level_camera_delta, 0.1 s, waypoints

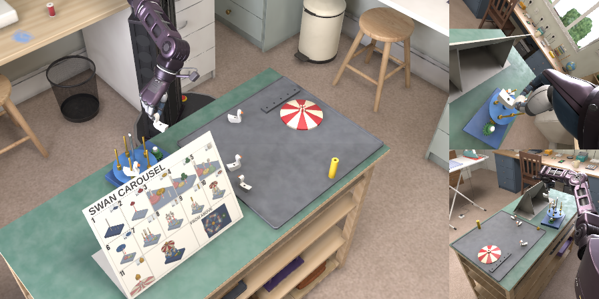R -195 1122 1163, -6 100 6, -62 0 -78, 4, tips 12 28 105, 13 53 105, 6 37 56, -8 34 50, -18 34 45. Base. Camera 2197, 0 74 68, 100 0 0

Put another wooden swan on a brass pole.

R472508517500500500496t501506498i501495498m500500500r500499501l500499500 B499500499
